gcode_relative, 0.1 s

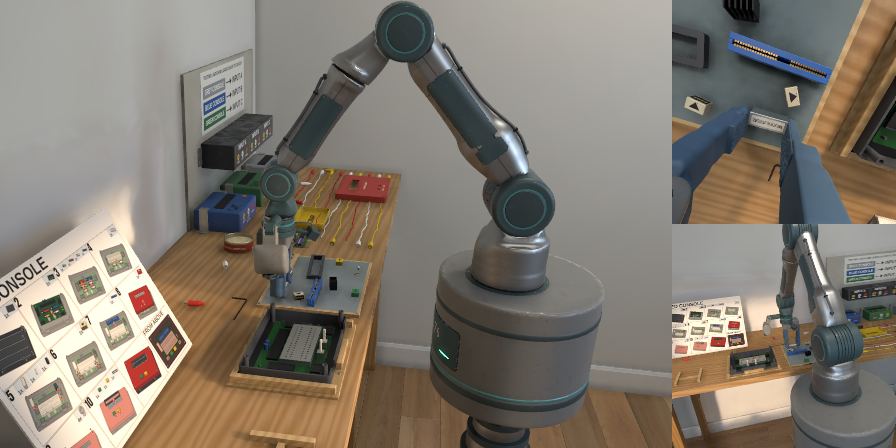R 502 -115 19, 0 0 -100, 32 95 0, 43. Base. Camera 675 1180 660, -21 -91 -35, -98 21 4

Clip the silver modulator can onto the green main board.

G91 G1 X-0.1 Y0.1 Z2.4 A0.0 B0.0 C0.0 S34.7
